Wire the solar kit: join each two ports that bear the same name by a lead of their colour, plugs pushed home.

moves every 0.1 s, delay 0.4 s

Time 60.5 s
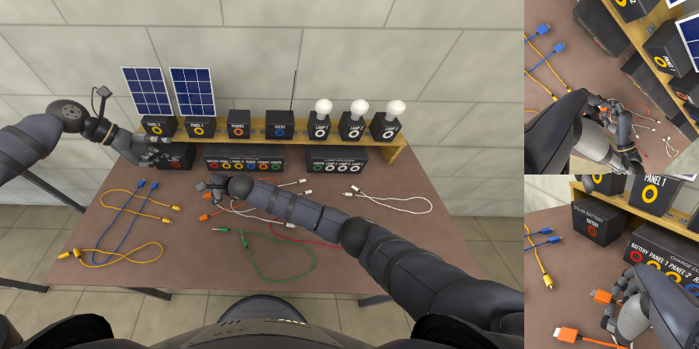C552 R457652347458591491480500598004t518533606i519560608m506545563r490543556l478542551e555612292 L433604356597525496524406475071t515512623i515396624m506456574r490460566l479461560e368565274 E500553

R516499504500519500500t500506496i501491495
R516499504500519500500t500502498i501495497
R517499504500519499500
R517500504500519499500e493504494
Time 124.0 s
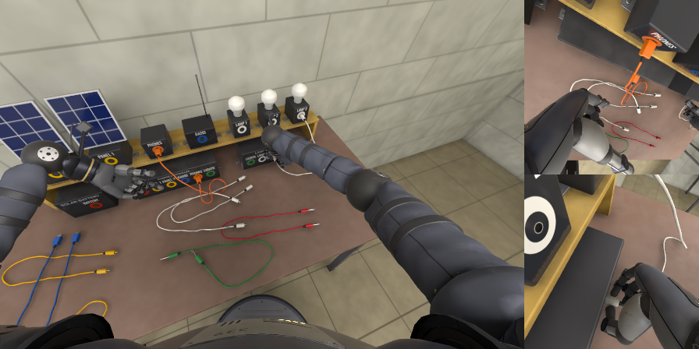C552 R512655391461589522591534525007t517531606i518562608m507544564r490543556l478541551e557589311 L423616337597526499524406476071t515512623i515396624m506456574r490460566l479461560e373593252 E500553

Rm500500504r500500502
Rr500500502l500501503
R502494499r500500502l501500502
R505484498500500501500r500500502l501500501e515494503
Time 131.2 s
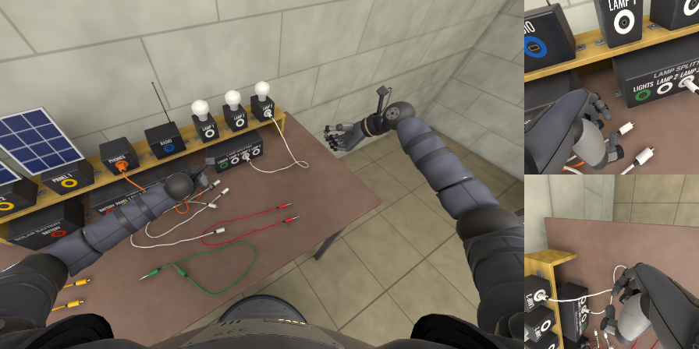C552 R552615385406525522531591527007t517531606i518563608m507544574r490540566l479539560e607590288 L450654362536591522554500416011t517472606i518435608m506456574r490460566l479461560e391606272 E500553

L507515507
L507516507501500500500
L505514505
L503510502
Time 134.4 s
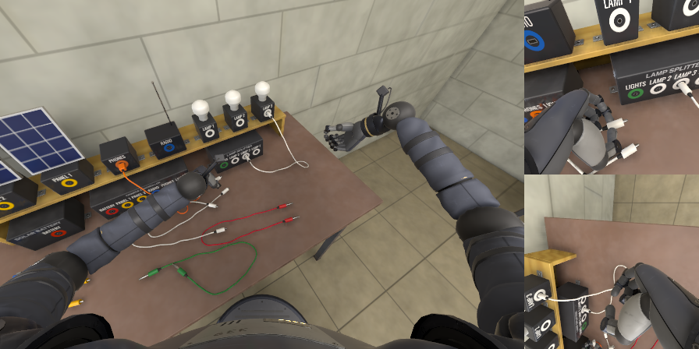C552 R552615385406525522531591527007t517531606i518563608m507544574r490540566l479539560e607590288 L458647360536590523567492426001t518465605i520443608m506455563r490458556l478459551e398609275 E500553

L518474495495483493500t503481489i504519487e528503518
L522481500495483492500e533503520
L526486506496483492500e537503519
L530493512496483492500t503484491i503516490e541503518
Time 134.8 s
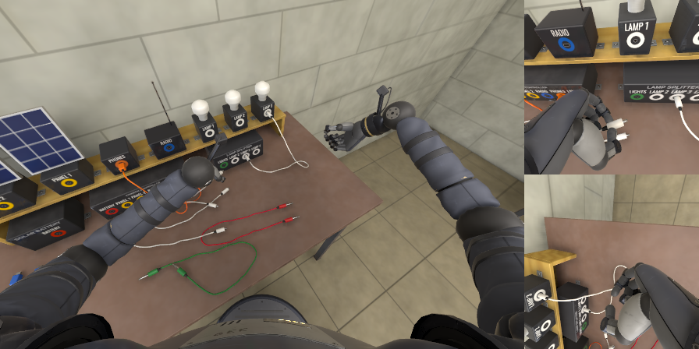C552 R552615385406525522531591527007t517531606i518563608m507544574r490540566l479539560e607590288 L464633355539588525581479446001t518465605i519443607m506455563r490457555l478458550e407612280 E500553

L532496516497483492500t502489494i502512493m500499499r500499499l500500499e542499517
L533498517498483492500t502492496i501509495r500500499e535494519
L533499518499483491500e528488522
L530500519499483491500m500501500r500500501l500500501e525486520
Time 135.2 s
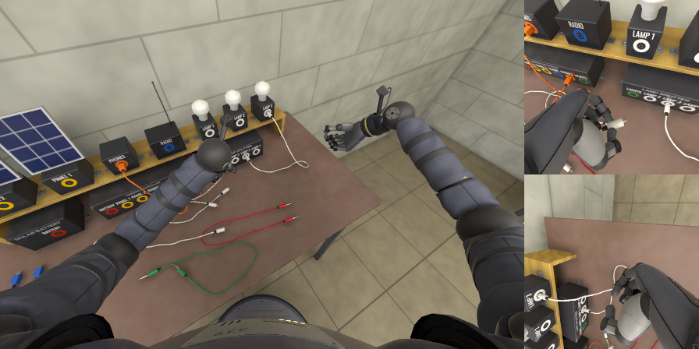C552 R552615385406525522531591527007t517531606i518563608m507544574r490540566l479539560e607590288 L475627357543585530589466469000t518465605i519443607m506455563r490457555l478458550e422613288 E500553

L527499521499484491500t501491496i502510494e528489514
L520498523500484491500l501500501e528491510
L513498525501483491500m500500501
L503497528502483491500t502491496i502509495
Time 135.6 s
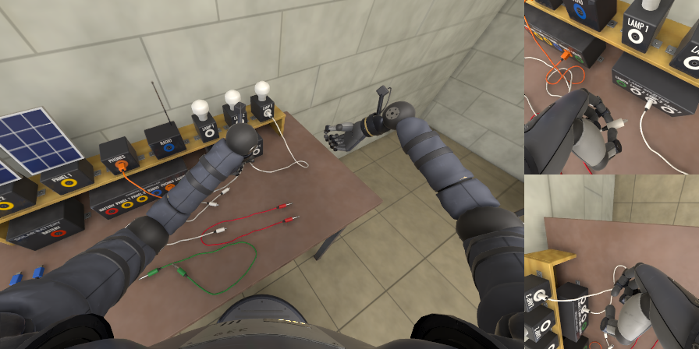C552 R552615385406525522531591527007t517531606i518563608m507544574r490540566l479539560e607590288 L489627365545581539589454493001t518465605i518443608m506454562r490457555l478458550e436609297 E500553

L496497531502483491500i502510494
L490496533503483492500t502488495i502512493e502484514
L487496534503484492500t502486493i503514491e497482516
L484497534503485493500t502483491i501517489e497482514
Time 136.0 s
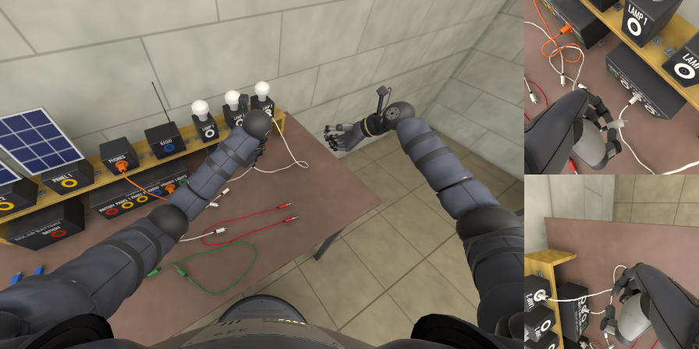C552 R551615385406525522531591527007t517531606i518563608m507544574r490540566l479539560e606590288 L495626377544574550581443514001t518465605i518443608m506455563r490456556l478458551e447605300 E500553

L485498532503487493500t504481488i499518488e500483512
L488498525503491495500t505479487i503520487e500487509
L491498517
L495499509501498500500t504480488i504518488
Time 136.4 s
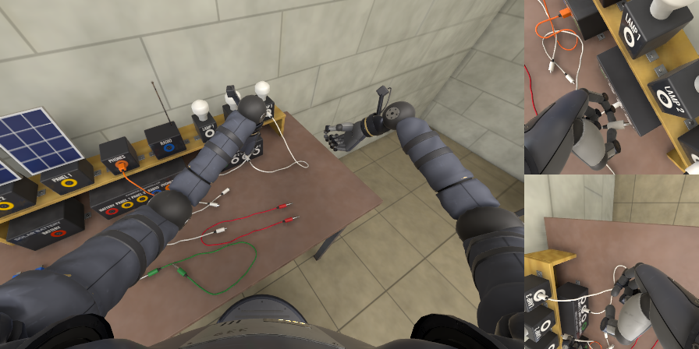C552 R552615384406525522531591527007t517531606i518563608m507544574r490540566l479539560e607590288 L490624392538568563568433530001t516465606i520444607m506455563r490456556l478458551e448598306 E500553

L498499503500499500500t503485491i503515491m500500499r500500499
L500500499t502489494i502511494m500499498l500500499
Lt502490495i502510495m500500499
hold
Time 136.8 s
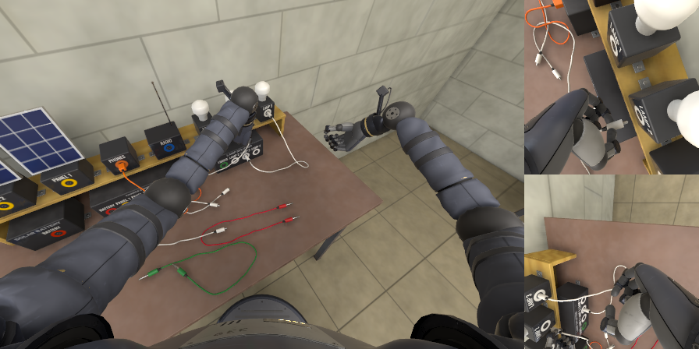C552 R552615384406525522531591527007t517531606i518563608m507544574r490540566l479539560e607590288 L486623400535564568562429534000t516465606i519444608m506455563r490456556l478458551e448593309 E500553

Li501510494m500500501l500500501
hold
L499500501498498499500
L497499504494495497500e502485509
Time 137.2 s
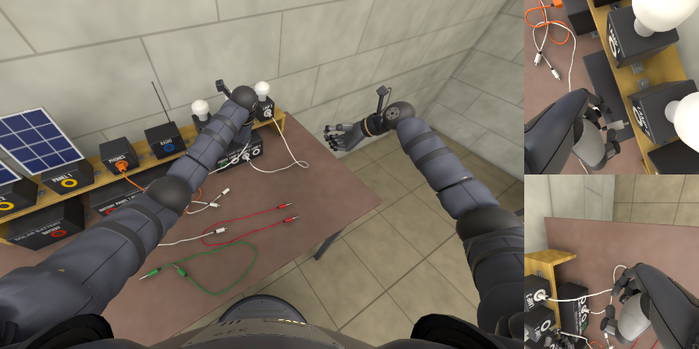C552 R552615385406525522531591527007t517531606i518563608m507544574r490540566l479539560e607590288 L486624400535564568562429535001t516466606i520444608m506455562r490456555l478458550e448593310 E500553

L497498506492494495500e501479512
L496498506493494496500t503488494i501512493r499500501e501480510
L496499505496496497500t503489495i501511494e501486508
L496499506e499489505
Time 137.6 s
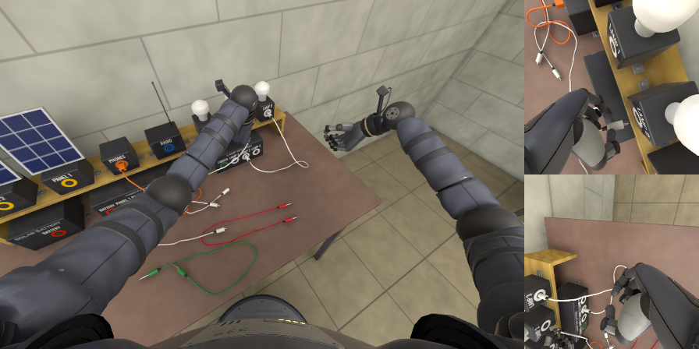C552 R552615385406525522531591527007t517531606i518562608m507544574r490540566l479539560e607590288 L486624401534566567559430539001t516466606i520444608m506454562r490456555l478458551e449591311 E500553

L495500506i499510494e498492504
L496500506e499492505
L496499505t503488494i500511494e499494504
L497499504500500500500t504486492i501513492
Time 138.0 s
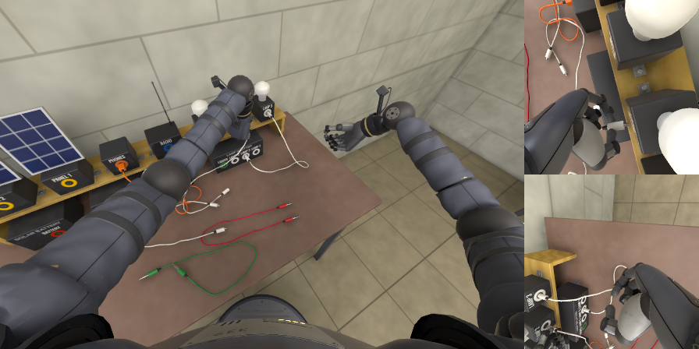C552 R552615384406525522531591527007t517531606i518563608m507544574r490540566l479539560e607590288 L484623403533569564554430547001t516466607i521444608m506454562r489456556l478458551e449585314 E500553

Lt504483491i502515490
Lt505482489i503517488
Lt505480488i503519487
Lt505478486i504520485
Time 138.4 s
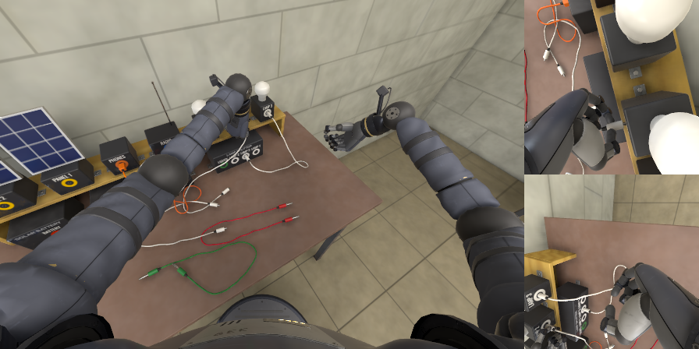C552 R551615385406525522531591527007t517531606i518563608m507544574r490540566l479539560e606590289 L483623405533569564553430548001t515465606i520444608m506454562r489456556l478458551e448582316 E500553

hold
L498500504
L497498507501501500500
L496497509e500490505
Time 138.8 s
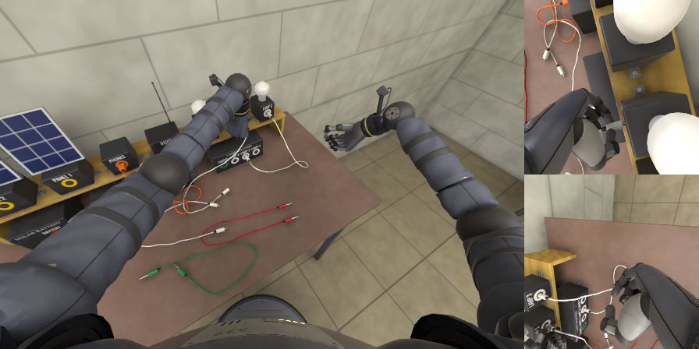C552 R551615385406525522531591527007t517531606i518563608m507544574r490540566l479539560e606590289 L483623405534569564553430548001t515465606i519444608m506454562r489456556l478458551e448582316 E500553

L497497509e500488505
L497497510e501487505
L496496511e502487505
L495496512e503488504
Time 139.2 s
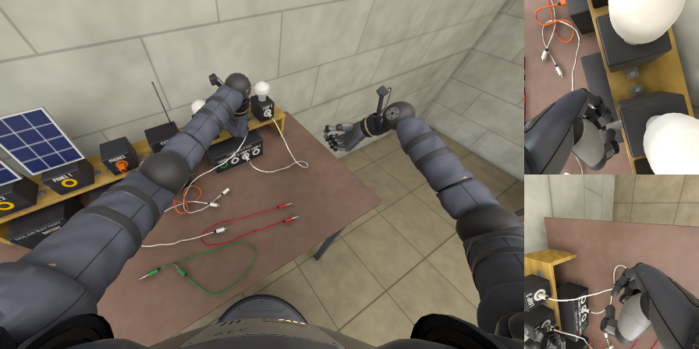C552 R551615385406525522531591527007t517531606i518563608m507544574r490540566l479539560e606590289 L482623407534569564554430547000t514465606i519444608m506454562r489456556l478458551e449581316 E500553

hold
hold
hold
L498498504
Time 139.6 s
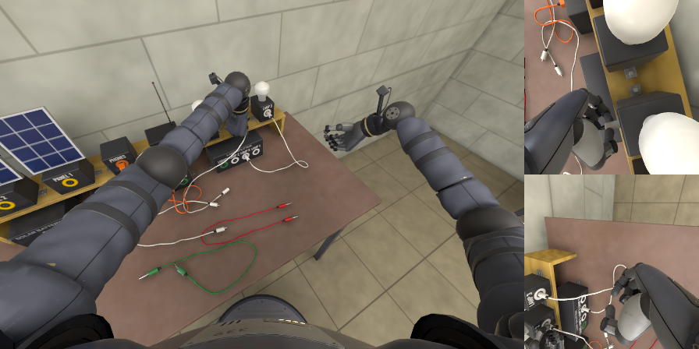C552 R551615385406525522531591527007t517531606i518563608m507544574r490540566l479539560e606590289 L482623408534569563554430548000t513463605i519442608m506454562r489456556l478458551e448577318 E500553

L501500498500500500500
L502500497
L501499499
L498498505500501500500
L497497510t505481488i504520487
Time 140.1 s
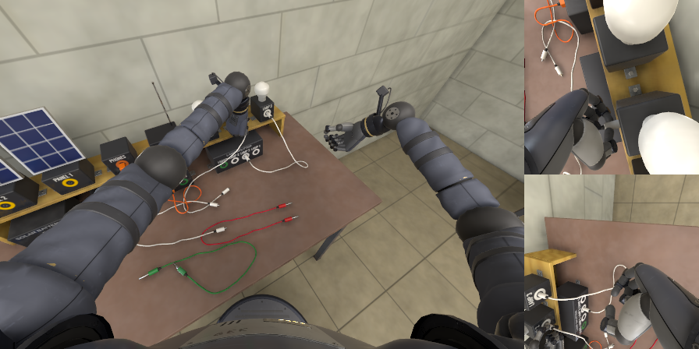C552 R551615385406525522531591527007t517531606i518563608m507544574r490540566l479539560e606590289 L482623407534569564553430547000t514463605i519442608m506454562r489456556l478458551e447579317 E500553

L498498507t505487492i503515491m500501503r500501501l501501501e500492503
L499500501t505497499i501504497m500501506r501502505l501502505
L500500501t504505502i500496500m500502508r500502506
Lt503506502i499495500m500501505r500501504
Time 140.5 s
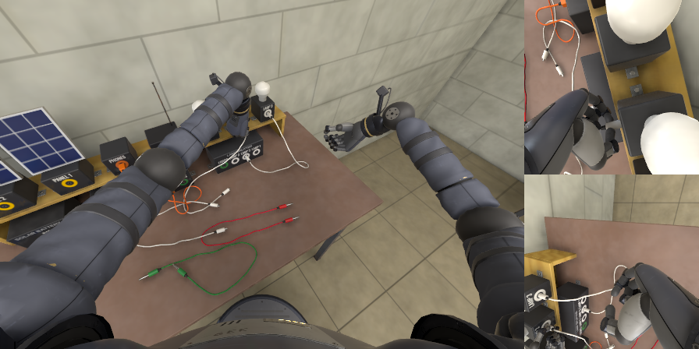C552 R551615385406525522531591527007t517531606i518563608m507544574r490540566l479539560e606590289 L482623407534570563553430548000t514463605i519443608m506454562r489456556l478458551e449577318 E500553

Li499495501m500500503r500500502l500500502
Lt500502500m500500502r500500502
L500500499i500499500m500500502l500500502
Li500501500m500500502r500500502
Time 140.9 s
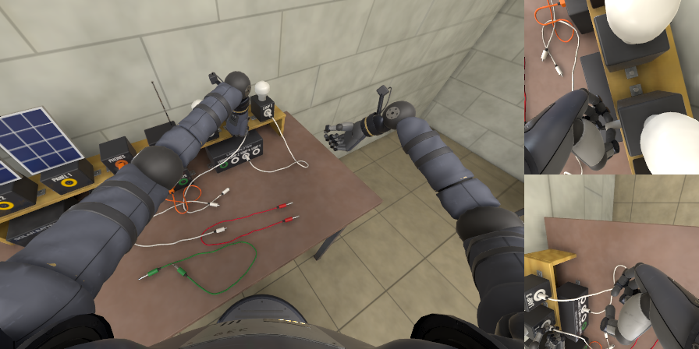C552 R552615385406525522531591527007t517531606i518563608m507544574r490540566l479539560e607590288 L483623407534569564553430548001t516465606i519441607m506456568r490458560l478460555e447577317 E500553

L498495497m500500502r500500502
L496486492500501501500m500500502l501500501
L497481485500506502500r500501501
L500481476499512503500r500501501
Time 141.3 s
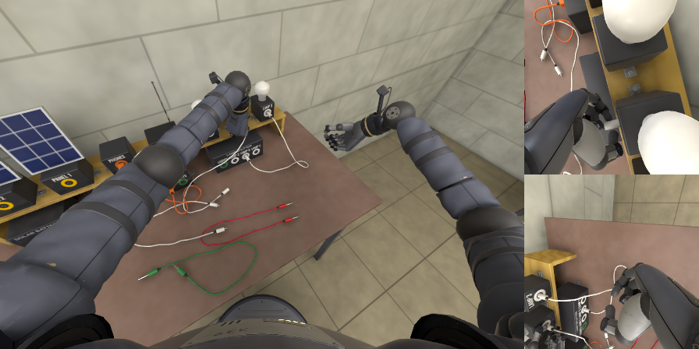C552 R552615385406525522531591527007t517531606i518563608m507544574r490540566l479539560e607590288 L483623407534569564554430547008t518469607i518436608m506457572r490459563l478460558e447577317 E500553

L505486471498516504500t500502500i500498500l500501501
L509493471498517505500
L512499472498518506500
L512502472499519506500e489507496
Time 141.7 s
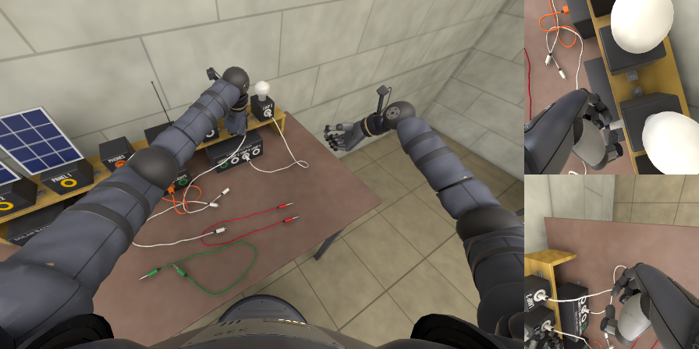C552 R552615385406525522531591527007t517531606i518563608m507544574r490540566l479539560e607590288 L482617402536570561558431544007t517469607i518437608m506457574r490459565l479460559e440580316 E500553

L512502472499519506500e489506496
L512501473499518506500e491505496
L512502473500518506500
L512502473501518506500
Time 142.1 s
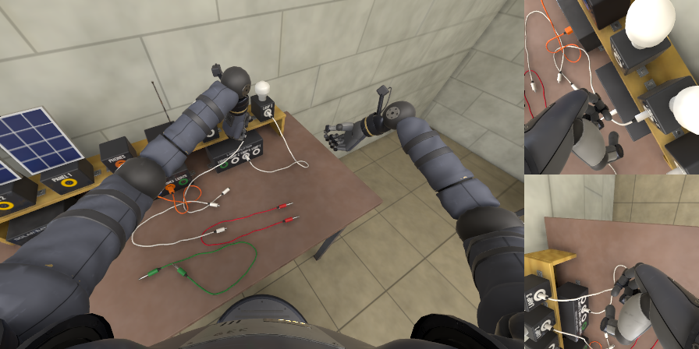C552 R552615385406525522531591527007t517531606i518563608m507544574r490540566l479539560e607590288 L486614389545575549573437529010t517471607i518435608m506457574r490460566l478461560e434585314 E500553

L512502473501518505500
L512501473501519505500
L510502473501519506500
L507503474502518506500
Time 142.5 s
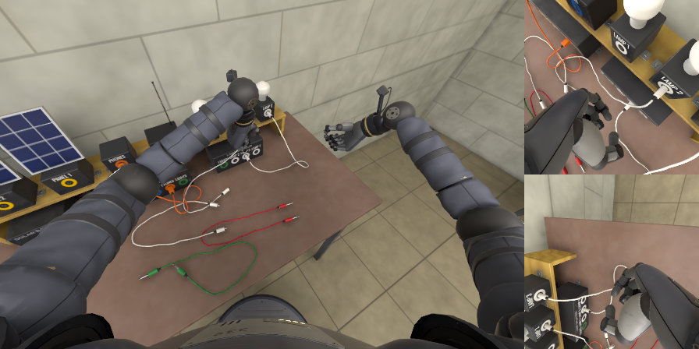C552 R552615385406525522531591527007t517531606i518563608m507544574r490540566l479539560e607590288 L491616377550579536583445507010t517471607i518435608m506457574r490460566l478461560e430587312 E500553

L503504477502518505500e486500496
L498505479502518505500
L493507480503518504500
L487509482503519504500
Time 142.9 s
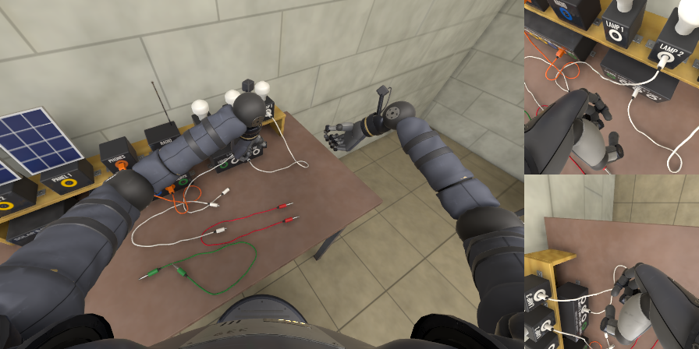C552 R552615385406525522531591527007t517531606i518562608m507544574r490540566l479539560e607590288 L495616366551582525586451485010t517471607i518435608m506457574r490460566l478461560e428589311 E500553

L482510484504519504500
L478511486504518504500
L476512486504518504500
L476512487504518504500e463495482
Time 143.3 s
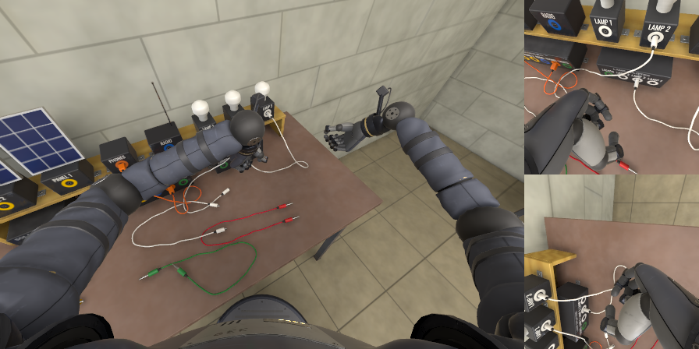C552 R551615385406525522531591527007t517531606i518563608m507544574r490540566l479539560e606590288 L494620355550585514581459457010t517471607i518435608m506457574r490460566l478461560e418590307 E500553

L476512487505518503500e463493480
L476512487505518502500
L475512486505518502500
L475511487505518502500
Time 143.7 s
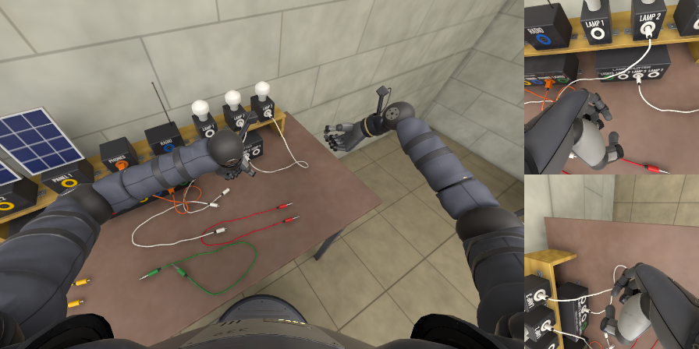C552 R552615385406525522531591527007t517531606i518563608m507544574r490540566l479539560e607590288 L485625349547588505568467434010t517471607i518435608m506457574r490460566l478461560e403589300 E500553

L476512487506519502500
L477512487506519501500
L477513489505518501500
L477513493506518501500
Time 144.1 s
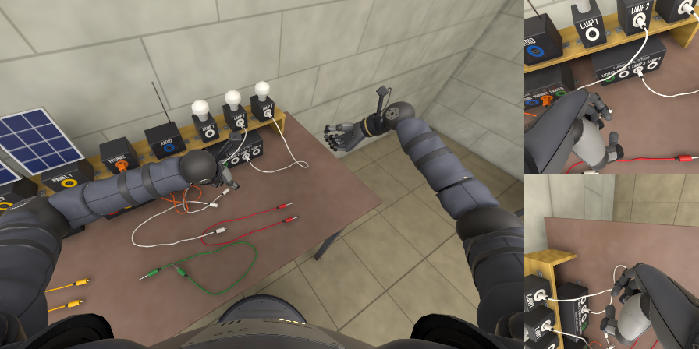C552 R552615385406525522531591527007t517531606i518562608m507544574r490540566l479539560e607590288 L474630343545589500549476416010t517471607i518435608m506457574r490460566l478461560e388586290 E500553

L478515497506518500500
L479516502506518499500
L480517507505518499500
L482519511505518499500
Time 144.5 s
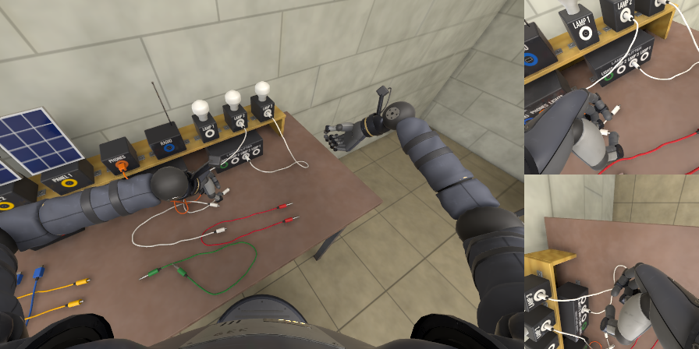C552 R552615385406525522531591527007t517531606i518563608m507544574r490540566l479539560e607590288 L465635338542590496527483405010t517471607i518435608m506457574r490460566l478461560e378582280 E500553

L484519513505518499500e497490502
L486520512505516498500e500491507
L490519511505512498500
L495519506504508499500
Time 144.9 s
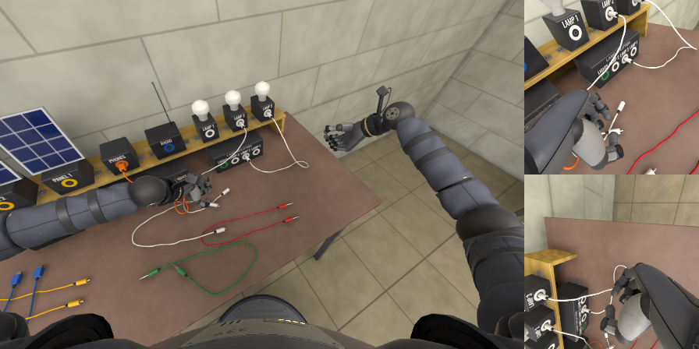C552 R552615385406525522531591527007t517531606i518563608m507544574r490540566l479539560e607590288 L456642339541591492500491400010t517471607i518435608m506457574r490460566l478461560e372577272 E500553

L498515502502505500500
hold
hold
hold
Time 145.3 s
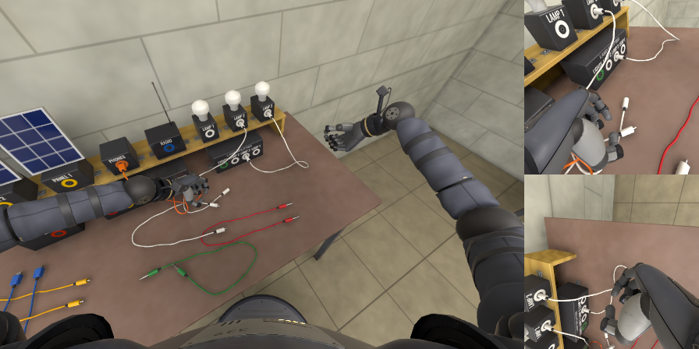C552 R552615385406525522531591527007t517531606i518563608m507544574r490540566l479539560e607590288 L450650344541590489477498403010t517471607i518435608m506457574r490460566l478461560e371574274 E500553

L500500499
L501501499
L504505498500498500500
L507510498500496500500
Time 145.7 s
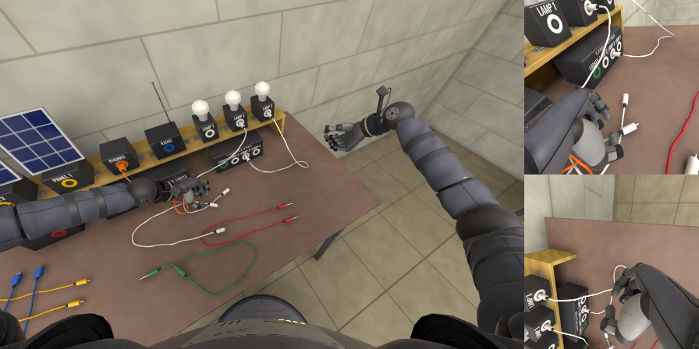C552 R552615385406525522531591527007t517531606i518563608m507544574r490540566l479539560e607590288 L449654344541591489473500404010t517471607i518435608m506457574r490460566l478461560e372575276 E500553

L509514497500494500500
L509516496500494500500
L507514497500496500500
L504510499
L502506500
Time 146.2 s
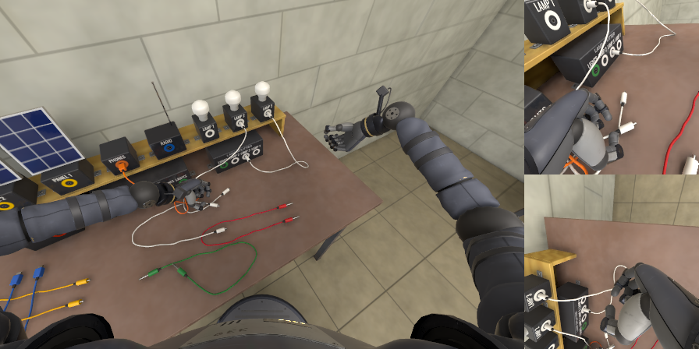C552 R552615385406525522531591527007t517531606i518563608m507544574r490540566l479539560e607590288 L451657344541591490477500403010t517471607i518435608m506457574r490460566l478461560e374580274 E500553

L502504499
L501503499i499499500
hold
Li499498501
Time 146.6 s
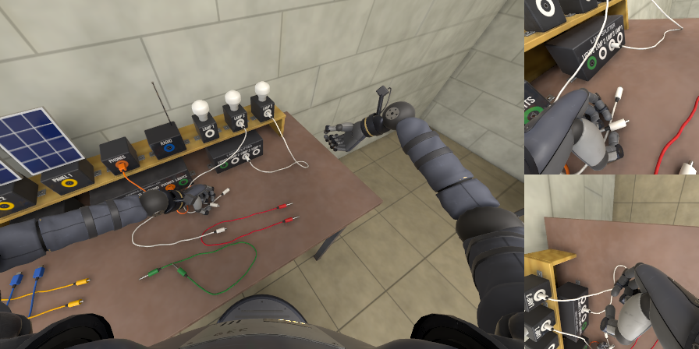C552 R552615385406525522531591527007t517531606i518563608m507544574r490540566l479539560e607590288 L454662343541591492482500402010t517471607i518435608m506457574r490460566l478461560e375584273 E500553

Lt500496500i500503501
Lt500495500i500504501
hold
Lt500497500i500502501
